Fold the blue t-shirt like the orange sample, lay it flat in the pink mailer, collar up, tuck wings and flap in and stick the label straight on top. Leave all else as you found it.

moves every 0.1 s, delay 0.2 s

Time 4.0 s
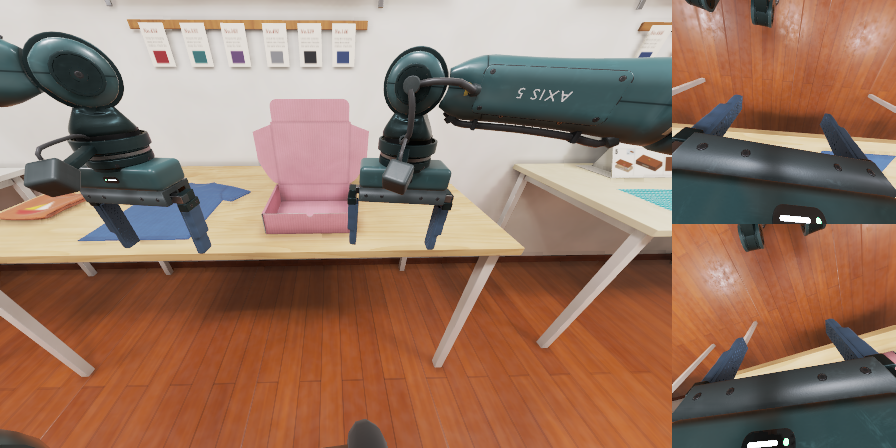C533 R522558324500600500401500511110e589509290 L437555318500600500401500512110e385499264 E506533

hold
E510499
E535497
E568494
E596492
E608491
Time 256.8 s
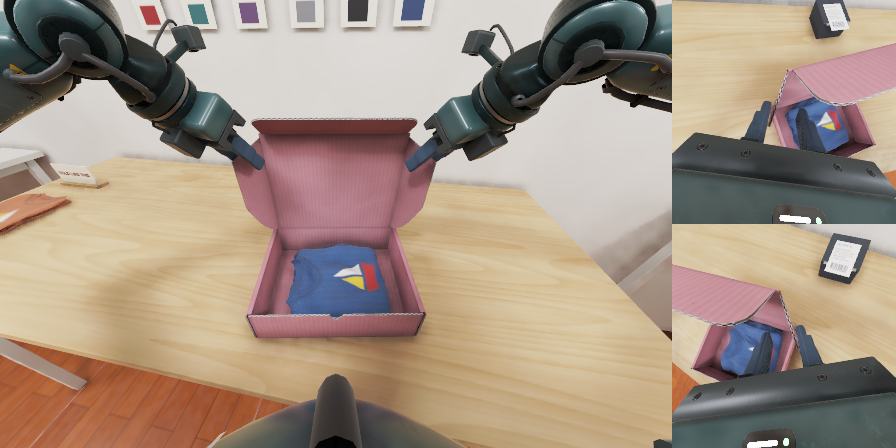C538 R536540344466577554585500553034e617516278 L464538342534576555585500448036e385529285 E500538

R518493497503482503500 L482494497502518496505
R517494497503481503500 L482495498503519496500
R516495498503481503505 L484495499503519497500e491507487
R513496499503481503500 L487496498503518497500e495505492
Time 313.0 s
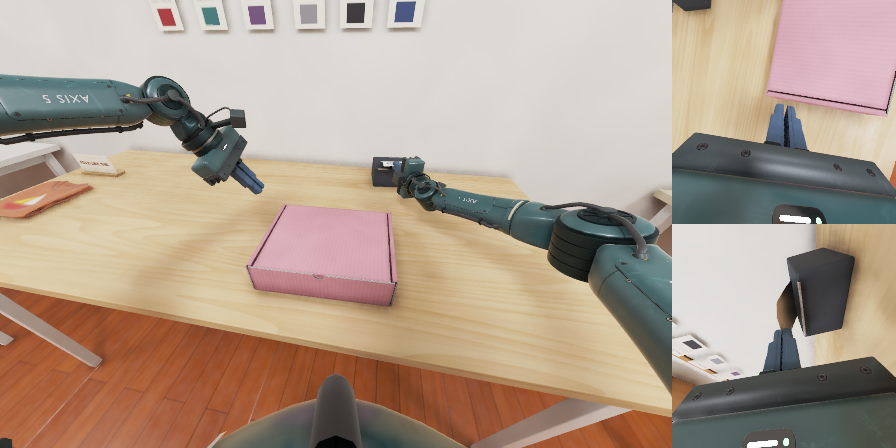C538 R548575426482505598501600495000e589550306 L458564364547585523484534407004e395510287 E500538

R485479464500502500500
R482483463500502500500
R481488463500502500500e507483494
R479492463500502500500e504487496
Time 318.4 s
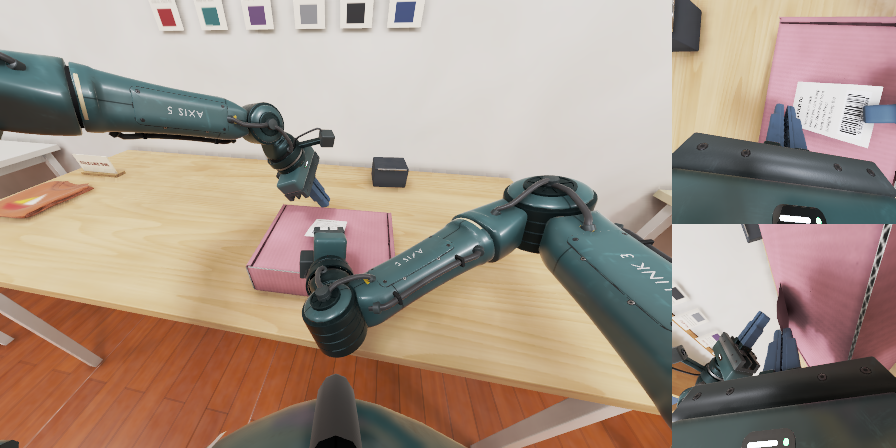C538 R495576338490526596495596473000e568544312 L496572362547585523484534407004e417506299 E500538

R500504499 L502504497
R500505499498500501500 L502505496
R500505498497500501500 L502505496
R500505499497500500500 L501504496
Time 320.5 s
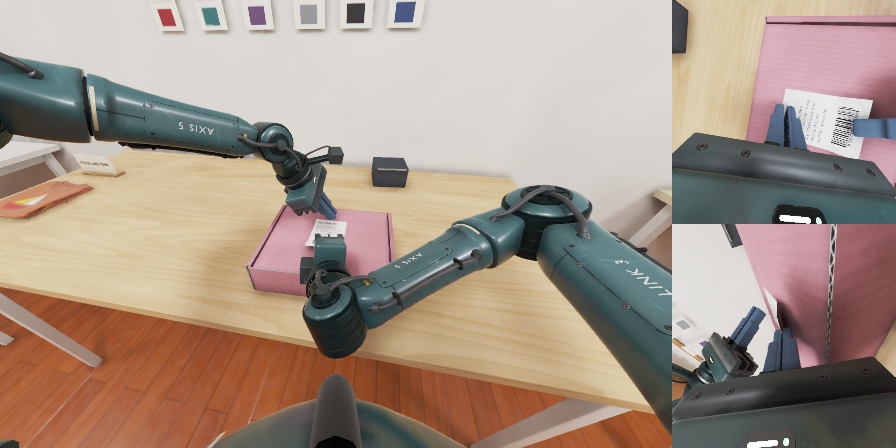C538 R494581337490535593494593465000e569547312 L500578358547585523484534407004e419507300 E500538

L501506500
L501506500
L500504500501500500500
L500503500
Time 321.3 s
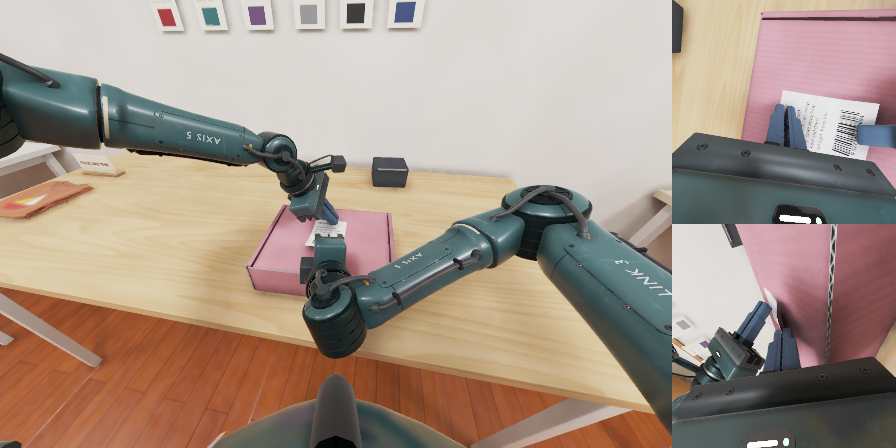C538 R494581337490534593494593465000e569547312 L501582358547585524484535408004e420508301 E500538

L500501500
L500502500
hold
L500503500
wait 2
R500500500500500500510
R500499500500500500509
R500498500e498496500
R500498500
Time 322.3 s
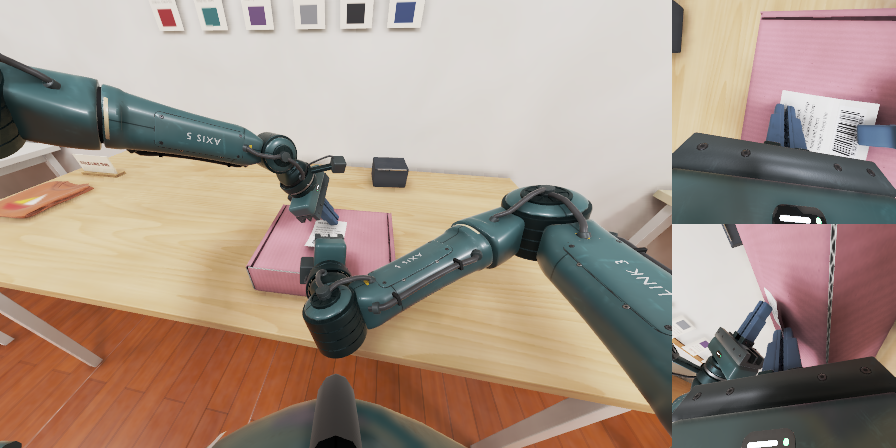C538 R494581337490534593494593465007e569547312 L501582358547585524484535408003e420508301 E500538

hold
R500500500
R500499498
R500499494
R500498492
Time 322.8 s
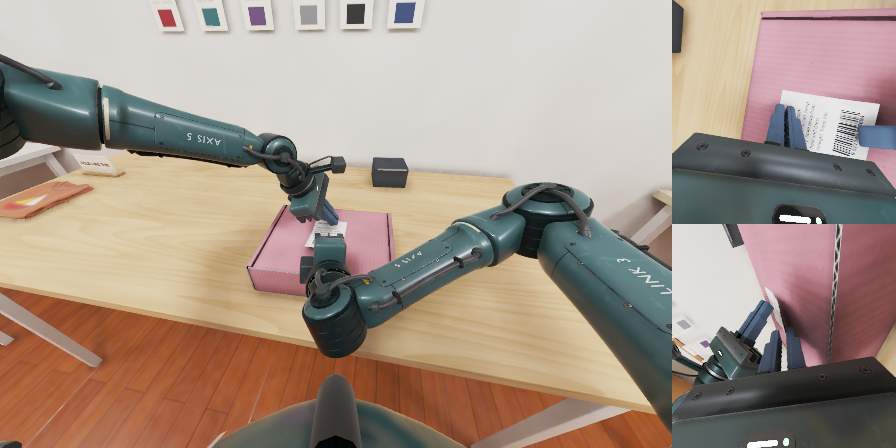C538 R494581337490534593494593465009e569546312 L501582358547585524484535408003e420508301 E500538

R501497491
R501497491
R501497491
R501497492
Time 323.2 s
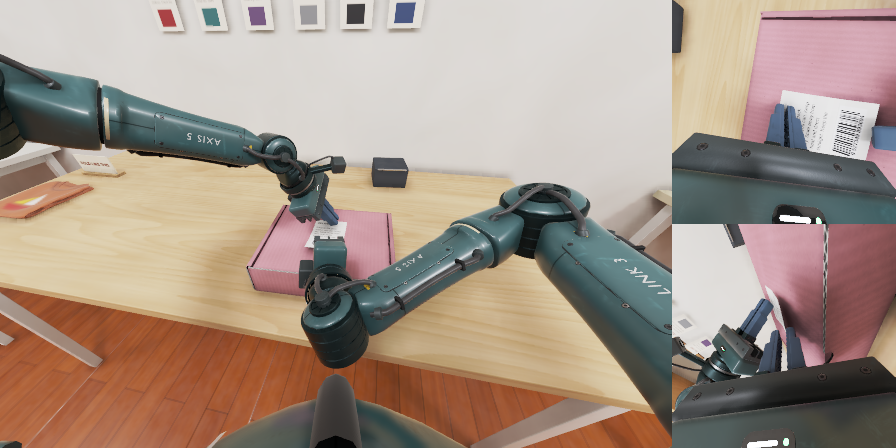C538 R494580333490534593494593465009e568546312 L501582358547585524484535408003e420508301 E500538

R501497494
hold
hold
hold
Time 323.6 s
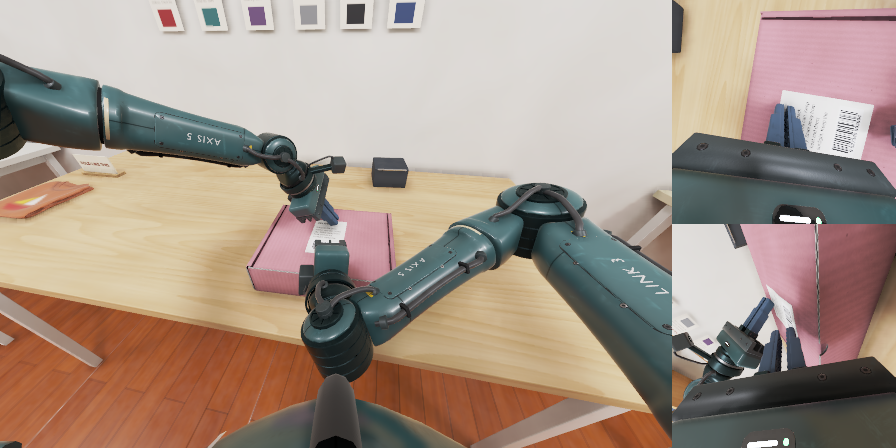C538 R495578330490534593494593465009e567546313 L501582358547585524484535408003e420508301 E500538

R503496502500501500500
R507491504500502500506
R512486507500503500500
R516483510500505500509
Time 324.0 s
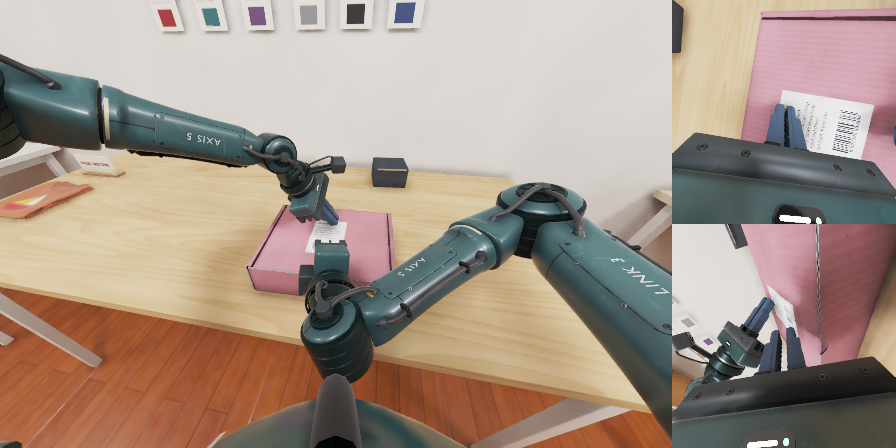C538 R495578330490534593494593465009e567546313 L501582358547585524484535408003e420508301 E500538

R522482513500507500500e517487497 Le501501500
R527481516500508500507e520486495
R532483517500509500500e523489493
R534485516500510500507
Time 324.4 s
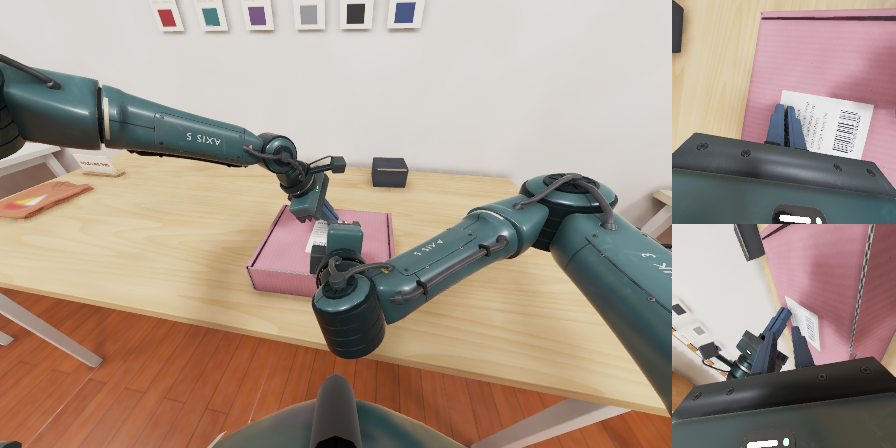C538 R503570334497534594491593465022e573541312 L501582358547585524484535408003e420508301 E500538

R535488515500510500500
R536491513500509500507
R536492511500510500500
R534493509500510500500
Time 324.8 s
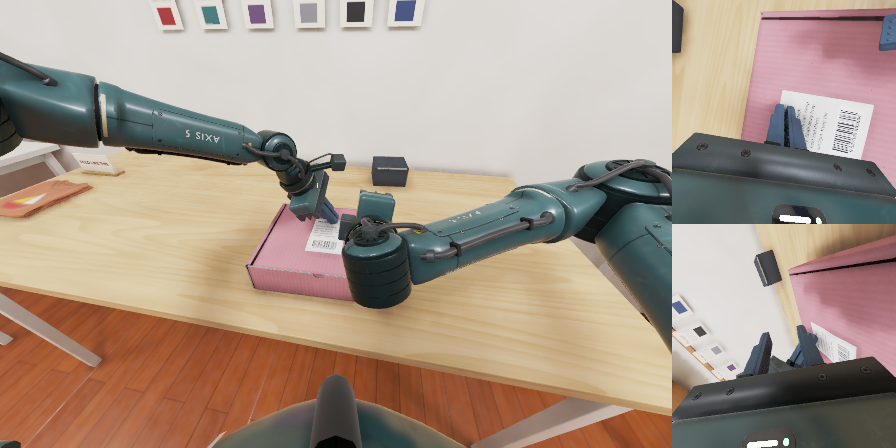C538 R517563341511535593486593467036e584537308 L501581358547585524484535408003e420507301 E500538

R521497505500506500500
R507499501
hold
hold
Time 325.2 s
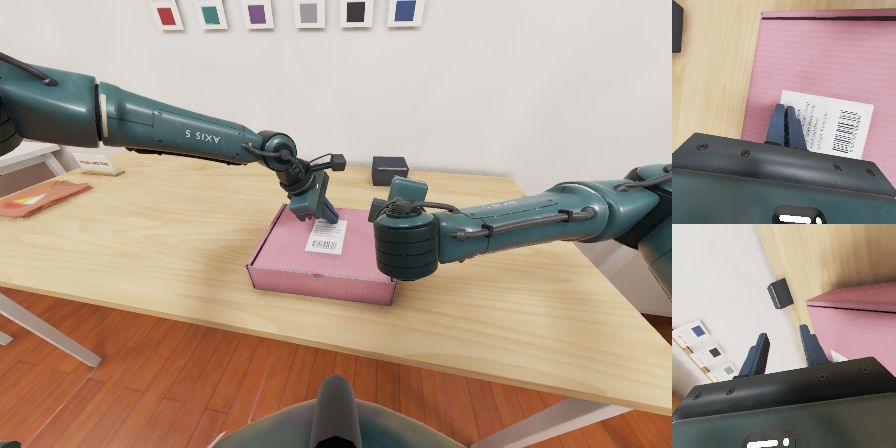C538 R531560345522535591482593469043e593536304 L501581358547585524484535408003e420507301 E500538

R516498504500505500507e510494495 L500502498
R532496507500509500514 L499502497
R539496507500510500500 L499503494
R539496505500510500507 L499503492
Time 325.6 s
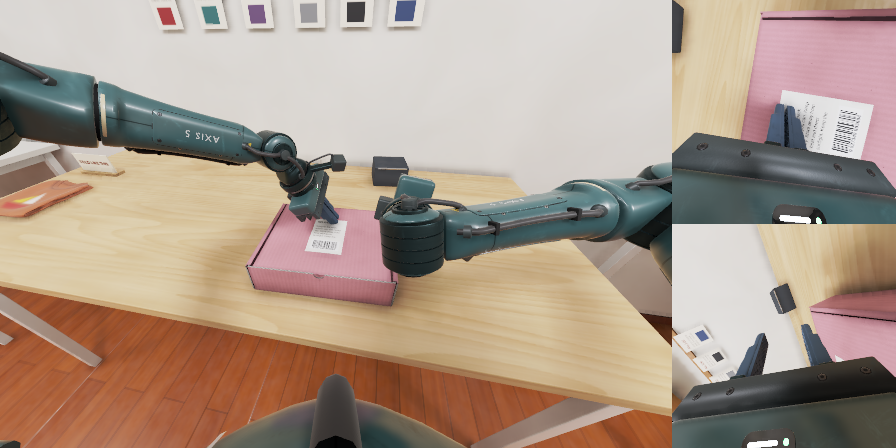C538 R536559346527535590481593470052e595535303 L501581357547585524484535408003e420507301 E500538

R540496504500510500500 L499503492
R540497503500510500504 L499503491e501494498
R536498502500509500500 L499503491
R530499500500508500500 L499503492
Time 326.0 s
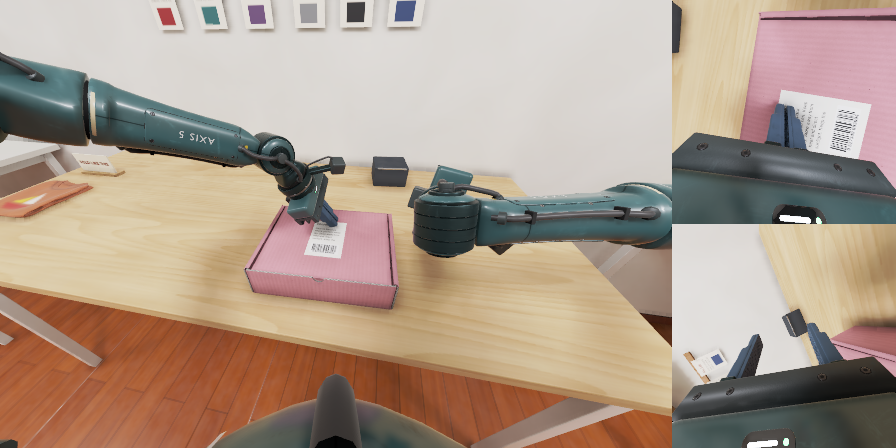C538 R553558348540535585476593473067e605535297 L500581355547585524484535408003e419506300 E500538

R522500500500506500500 L499502493
R515500500500504500500 L499502494
R508500500
R502500500500500500503
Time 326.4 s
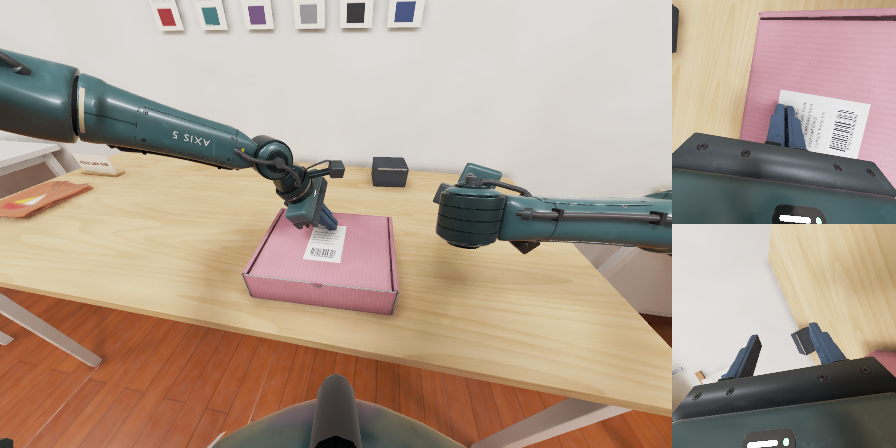C538 R565558348549535580474593476068e612536291 L500581352547585524484535408003e419504298 E500538

R500500500500500500500
hold
hold
hold
L500502501
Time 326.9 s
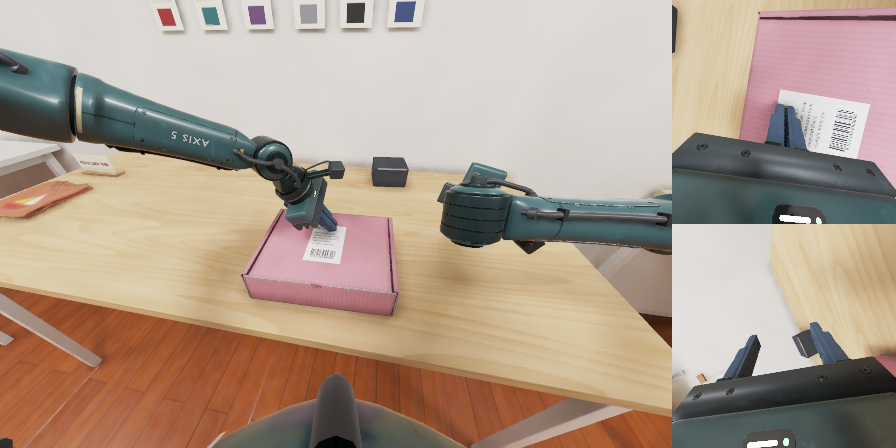C538 R566558348549535580473593476071e613536290 L500582352547585524484535408003e419503298 E500538

L500502503
L501502505
L501502507
L501503508
L501503508
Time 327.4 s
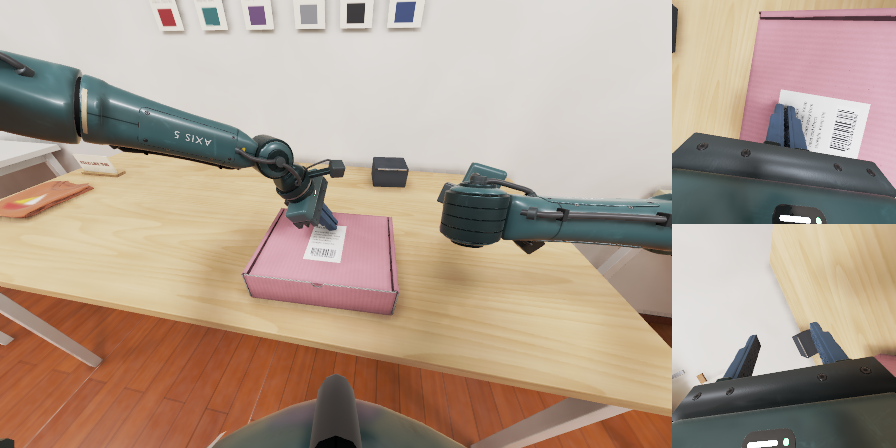C538 R566558348549535580473593476071e613536290 L500581353547585524484535408004e419504299 E500538

L501503508
L501503508
L501502507
L500502505
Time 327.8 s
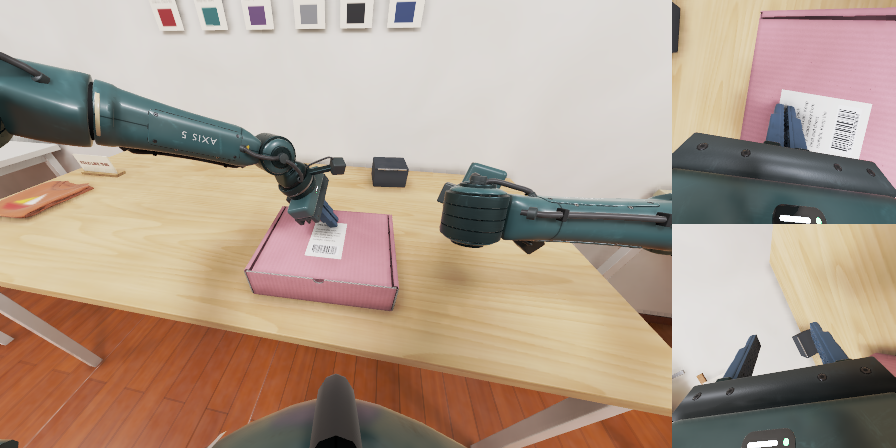C538 R566558348549535580473593476071e613536290 L501582356547585523484535408004e420506300 E500538

hold
L500503502
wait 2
L500500501
L500498501
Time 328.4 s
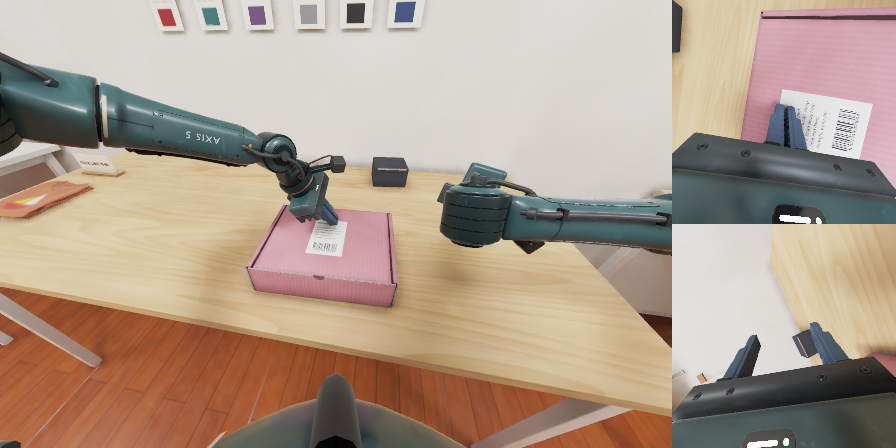C538 R566558348549535580473593476071e613536290 L501582357547585523484534408004e420507301 E500538

L500495501
L500492500499500501508
L500493496495499503500
L499496493492499506513
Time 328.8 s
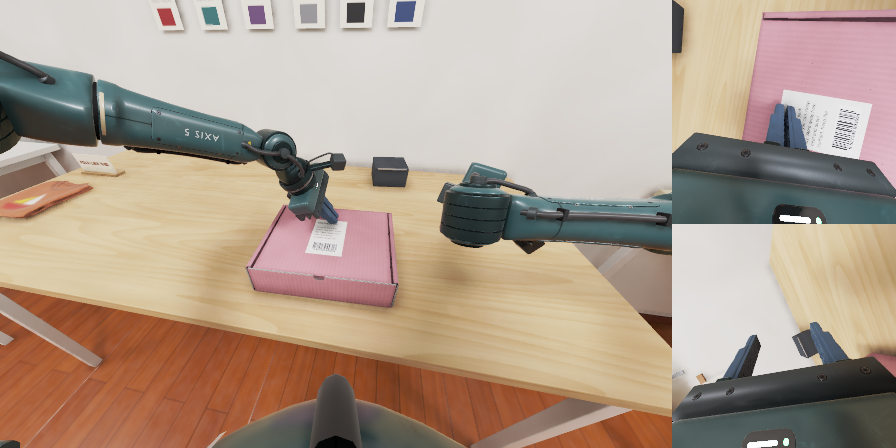C538 R566558348549535580473593476071e613536290 L501580358547585523484534407004e420507301 E500538

L499497489490499508500
L499498485488499509508
L498499482487499509500
L497499482488499509504
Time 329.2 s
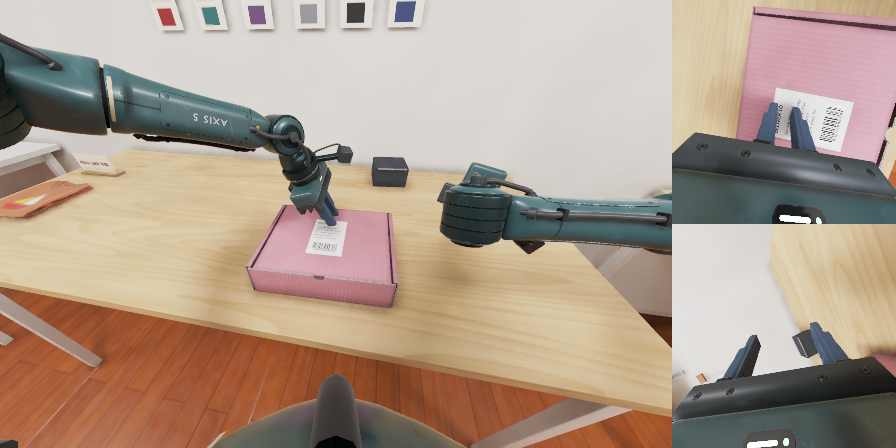C538 R566558348549535580473593476071e613536290 L500578354538592512482520404023e424505301 E500538

L497500483491499507500
L498501485494499504500
L497504487e501494497
L497506489499500501500e499494497
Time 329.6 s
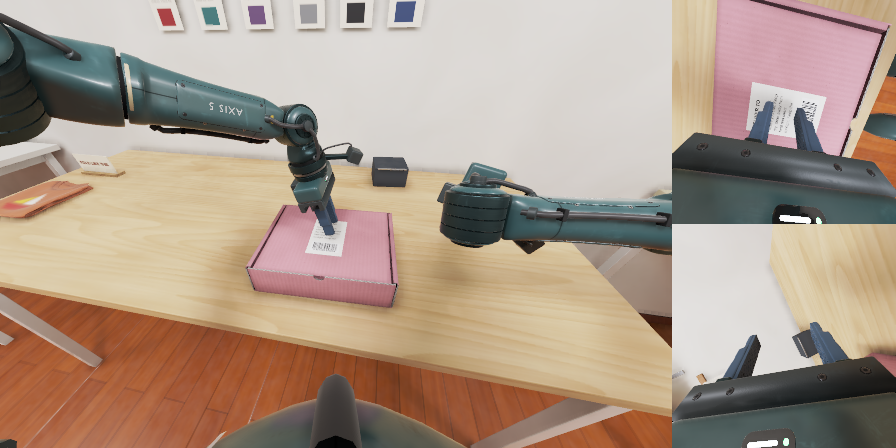C538 R566558348549535580473593476071e613536290 L499578346527596498482503402031e429504301 E500538

L499507493
L500507498
L500507499
L500506500
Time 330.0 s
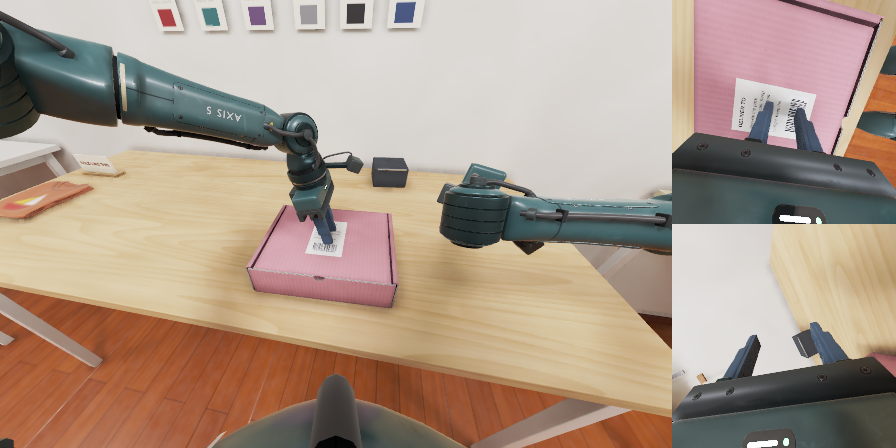C538 R566558348549535580473593476071e613536290 L498581342525597497483501402031e429502300 E500538

L500505500
L500504500
hold
hold
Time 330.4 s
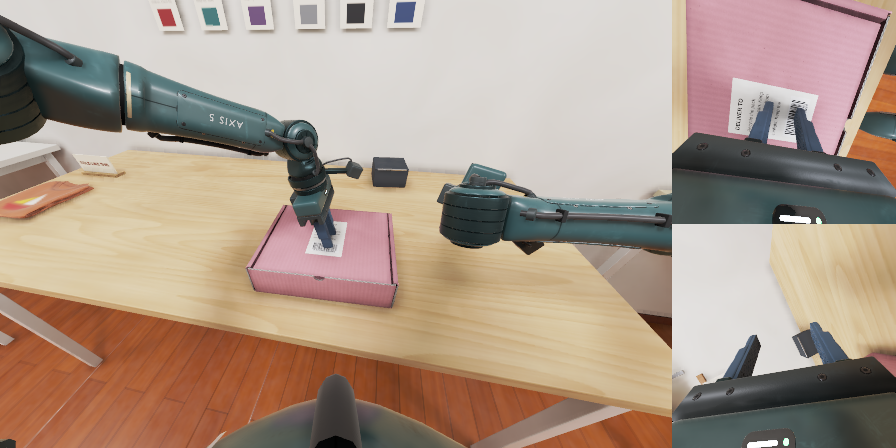C538 R566558348549535580473593476071e613536290 L498583342525597496483501401031e429503301 E500538

L500502500
hold
L500503500
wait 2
L500502500
L500500500
L500497500
L500494500500500500510
L501493501
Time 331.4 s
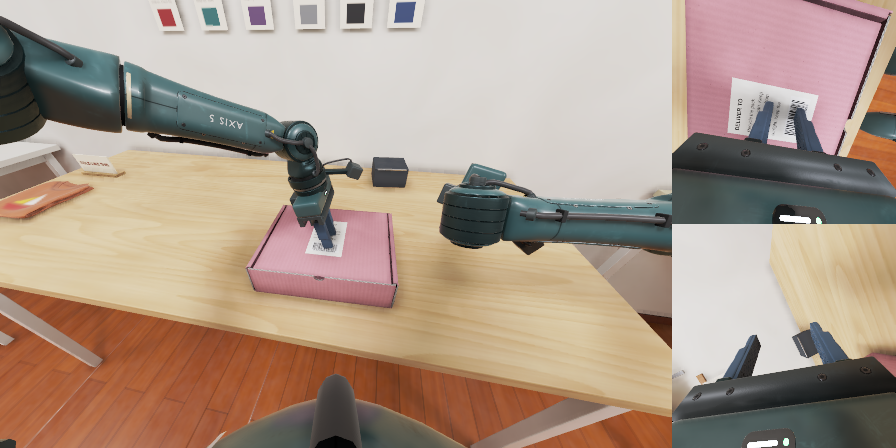C538 R566558348549535580473593476071e613537290 L498583342525597497483501401031e429503301 E500538

L503494502500500500520
L507495503
L509496504500500500517
L510498505
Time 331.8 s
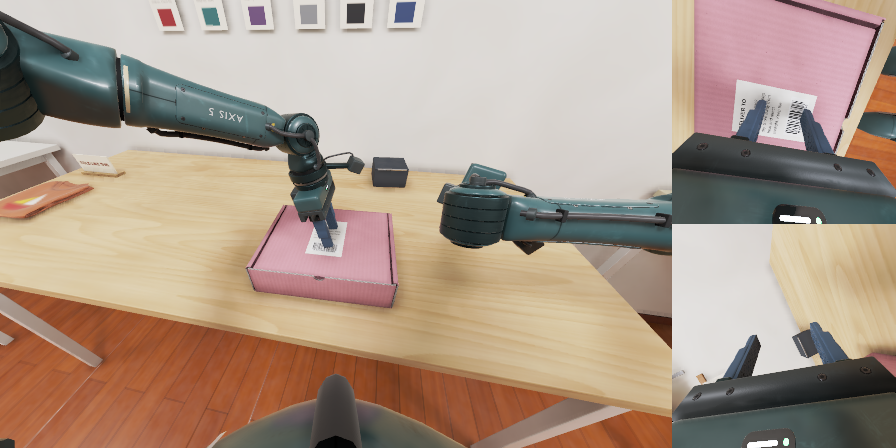C538 R566558348549535580473593476071e613536290 L499581343525597497483501401054e429503301 E500538

L510500505500500500511
L509502504
L508504504500500500504
L505505503
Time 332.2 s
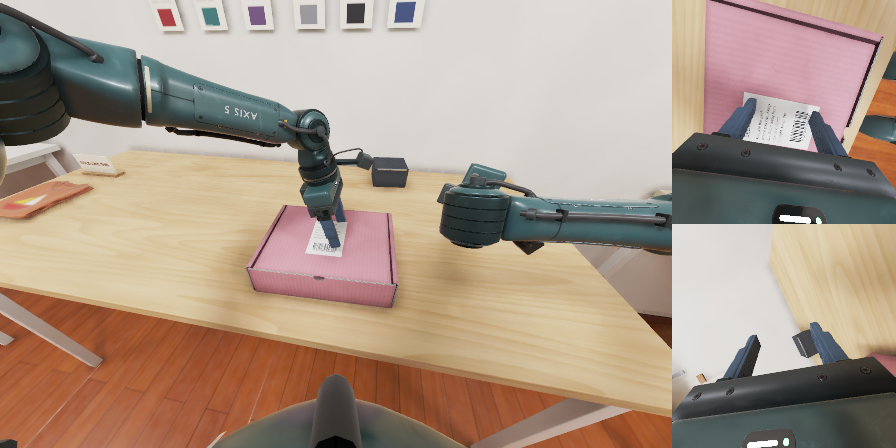C538 R566558348549535580473593476071e613536290 L503580345525597497483501401075e433504302 E500538

L503505501
L501506500
L500506500
L500505500
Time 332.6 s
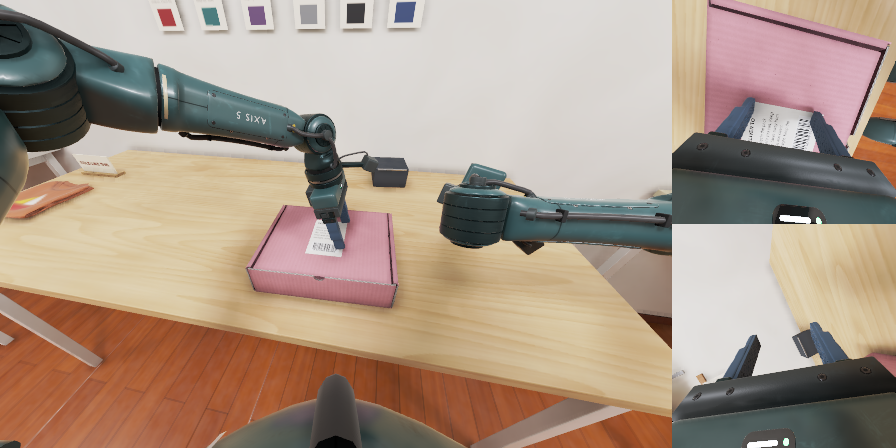C538 R566558348549535580473593476071e613536290 L506582346525597497483501401078e435505303 E500538

L500504500
hold
hold
L500502500
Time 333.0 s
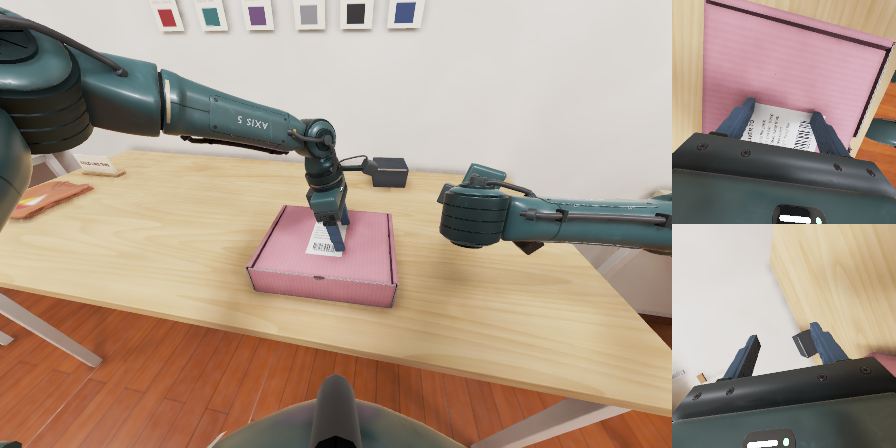C538 R566558348549535580473593476071e613537290 L506583346526597497483502401078e435506304 E500538

L500500500
L500498500
L499495500
L497493500
L495494501
L490495502
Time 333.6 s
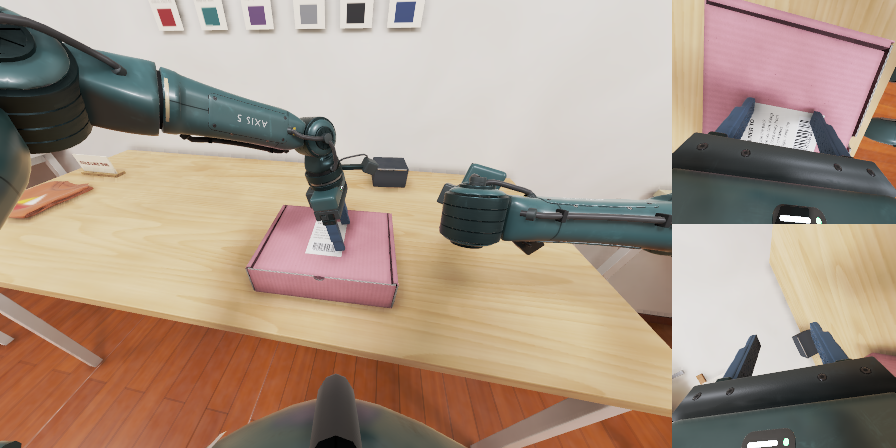C538 R566558348549535580473593476071e613536290 L505582346525597497483501401078e435506303 E500538

L484496502
L482498502e488497496
L483501503e489498496
L483502503e489500497
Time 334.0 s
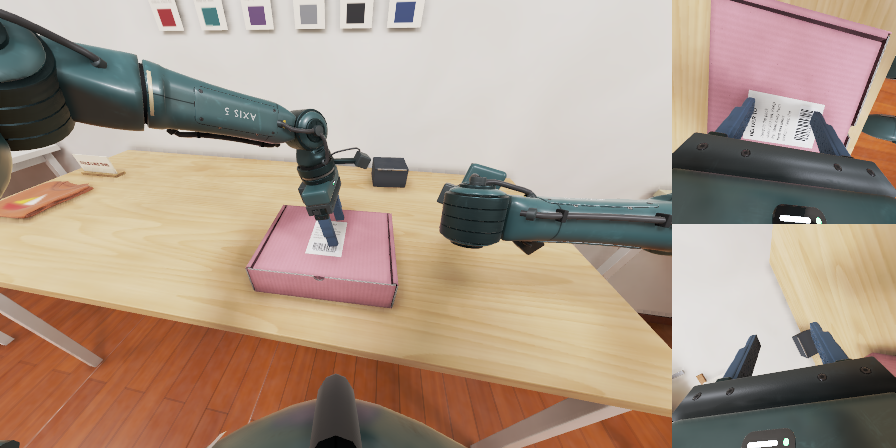C538 R566558348549535580473593476071e613536290 L501580346525597497483501401078e431505302 E500538

L484503502
L490505501
L496506501
L499506500
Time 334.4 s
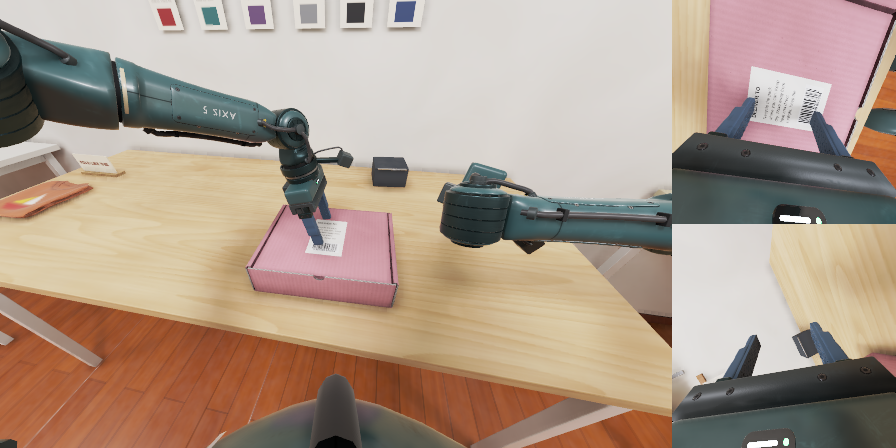C538 R566558348549535580473593476071e613536290 L494580347526597497483501402078e427504301 E500538

L500506500e497506503
L500505500e496508503
L500504500e496507502
hold
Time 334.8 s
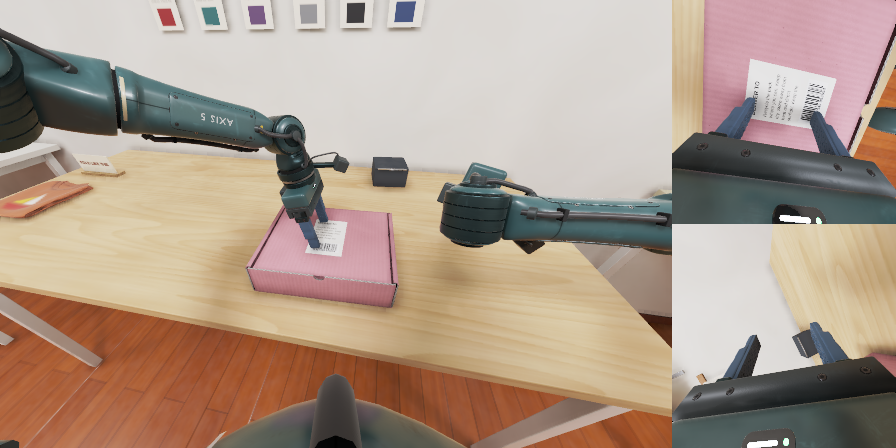C538 R566558348549535580473593476071e613536290 L493583348526597497483501402078e425506302 E500538

hold
hold
L500498500
L500492500
L500485500500500498500
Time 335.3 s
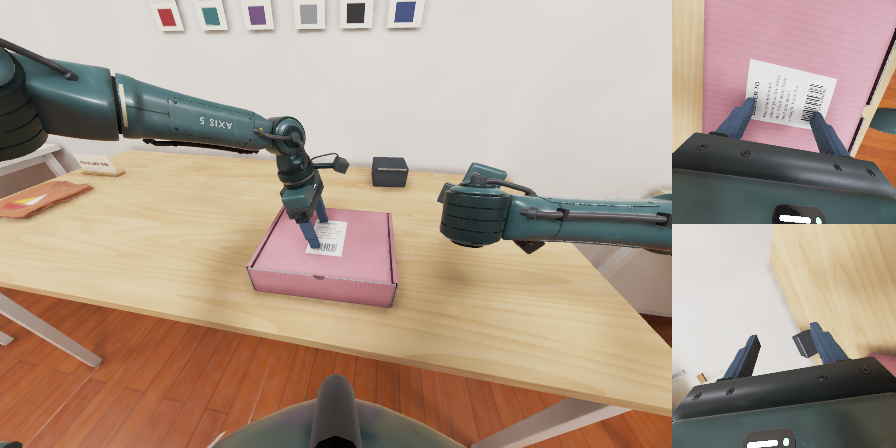C538 R566558348549535580473593476071e613536290 L493583348526597497483502402078e424507302 E500538

L499481500501500496503
L496480500502501494500
L493482500503501493500
L488484500503500492500
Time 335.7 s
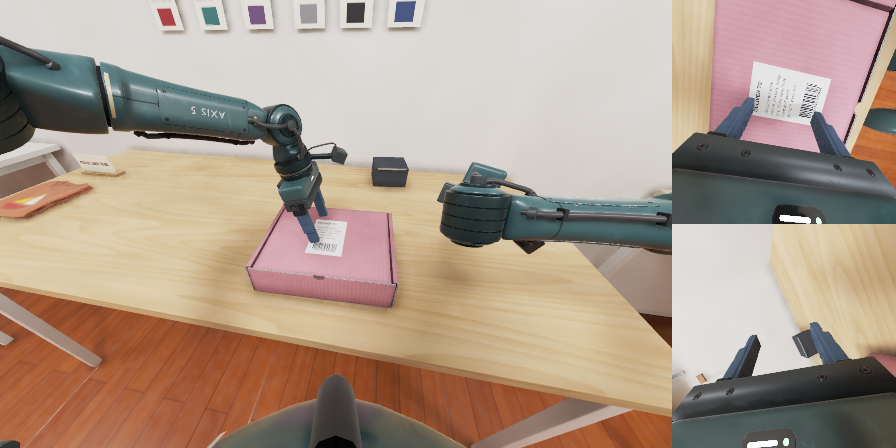C538 R566558348549535580473593476071e613536290 L492577348528596498483503401082e422506301 E500538

L483485499503500492503
L479487498503501492500
L478489498502501492500
L480493499502501494500
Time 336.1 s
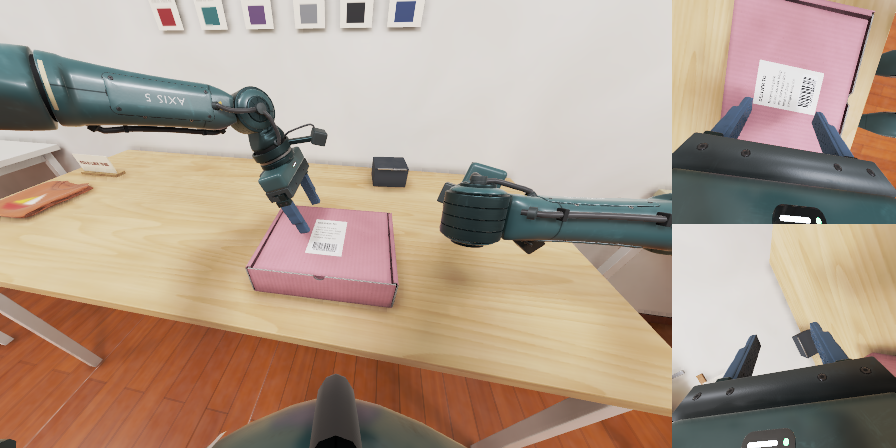C538 R566558348549535580473593476071e613536289 L487570347539592502483509402084e412506296 E500538

L485497499501500496500e484502490
L492499499
hold
L500500500
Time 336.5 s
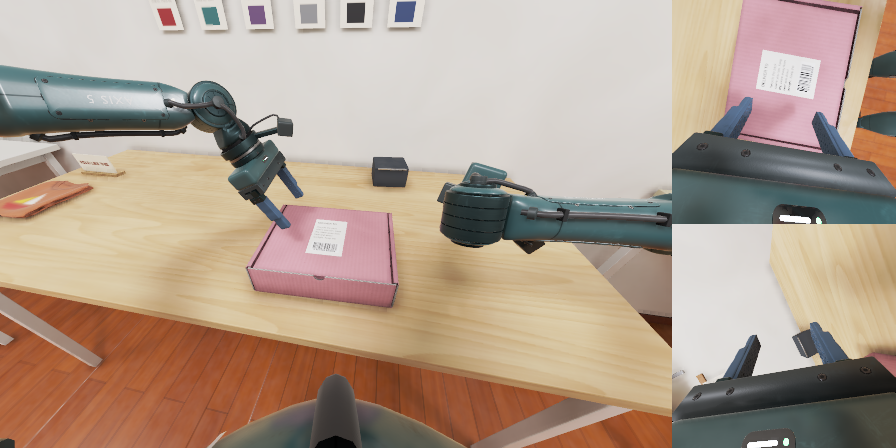C538 R566558348549535580473593476071e613536290 L479566347548588504483514402084e401508291 E500538

hold
L499499500500500500503
L494496500501500500500
R500500500500500500505 L488492500501500500503
L479487500502500501500
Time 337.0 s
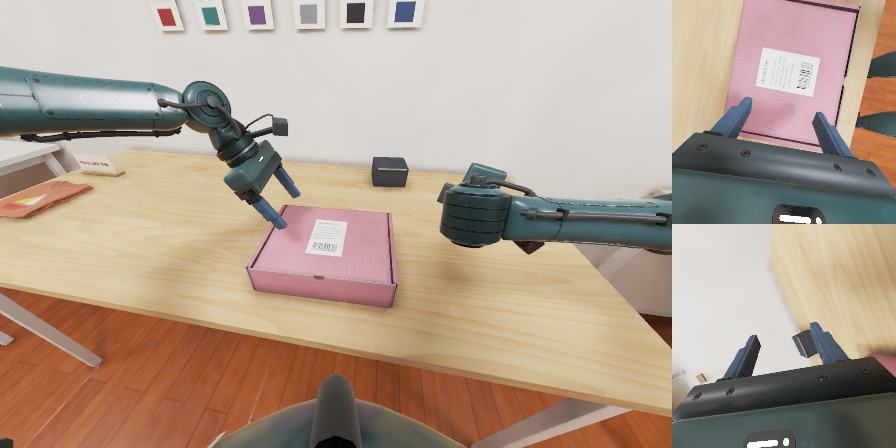C538 R566558348549535580473593476071e613536290 L478566347548588504483514402088e400508290 E500538

R500500500500500500510 L471484501502500501503
L466483501502500501500
R500500500500500500515 L464484501503500502503
L463486501503500502500e485499482
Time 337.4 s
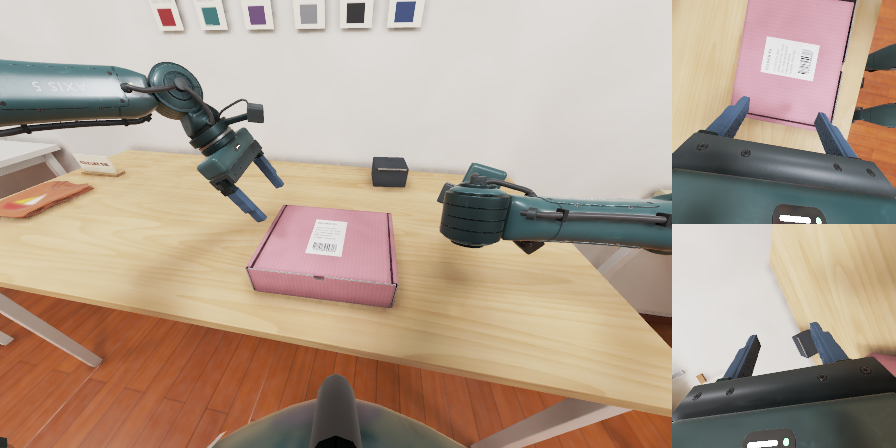C538 R566558348549535580473593476071e613536290 L467560347547588507483517403092e395508286 E500538

R500500500500500500514 L463488502503499502500
L462490502503499502500
R500499500500500500505 L461492502502499503504
L461493503502499503500
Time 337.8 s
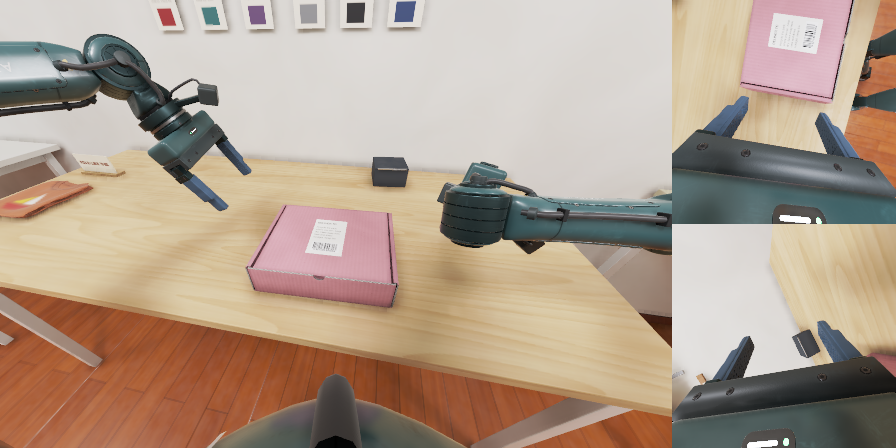C538 R566558348549535580473593476089e613536289 L451554348545589512483521404095e388508278 E500538

R500500500500500500504 L461494503502499503500
L462495503502499503500e492502489
L465496503503499503500e494500491
L473498502502500503500e495503493
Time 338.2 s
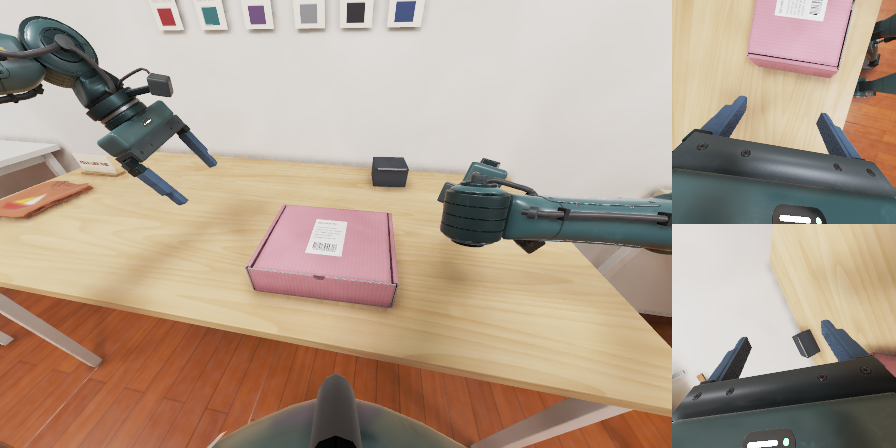C538 R566558348549535580473593476098e613536289 L434551349541590515484524404099e383511273 E500538

L481500501501500502500e495507497
L490500501
hold
hold
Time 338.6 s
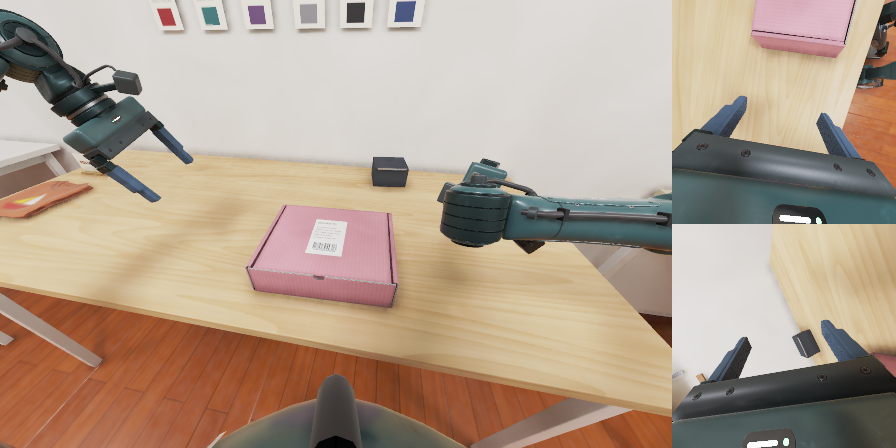C538 R566558348549535580473593476098e613536289 L423550350538591518483526405099e380513269 E500538

hold
hold
hold
hold
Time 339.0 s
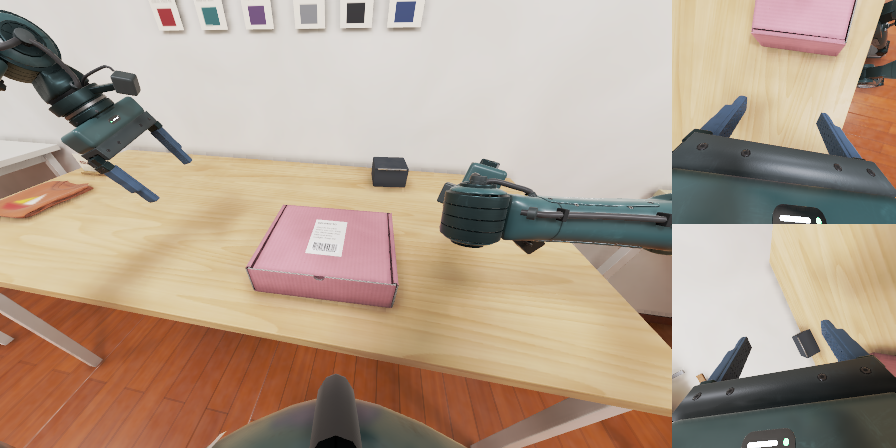C538 R566558348549535580473593476098e613536290 L423550350538591518483526405099e380513269 E500538

hold
hold
hold
hold
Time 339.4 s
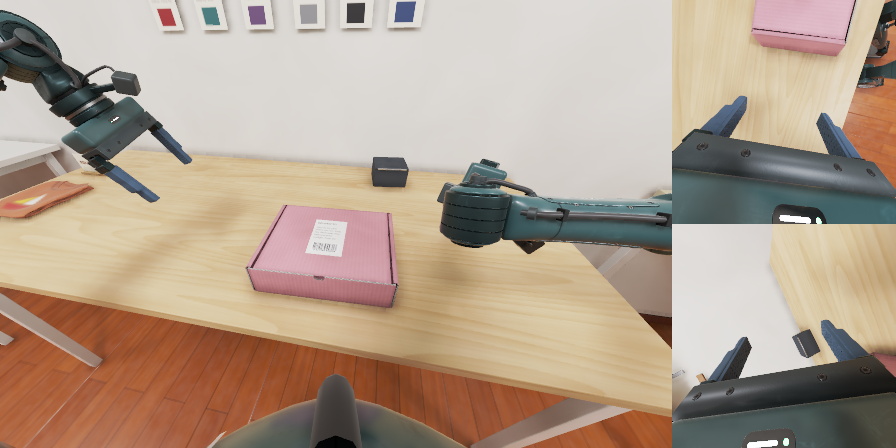C538 R566558348549535580473593476098e613536290 L423550350538591518483526405099e380513269 E500538

hold
hold
hold
hold
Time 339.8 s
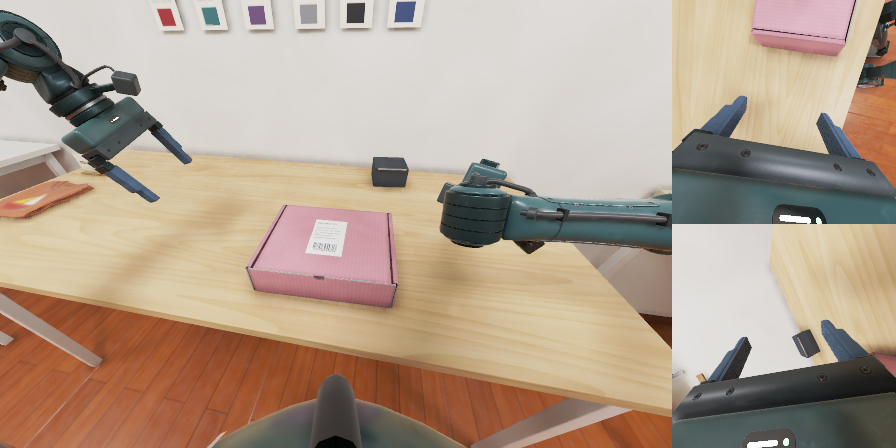C538 R566558348549535580473593476098e613536290 L423550350538591518483526405099e380513269 E500538

done
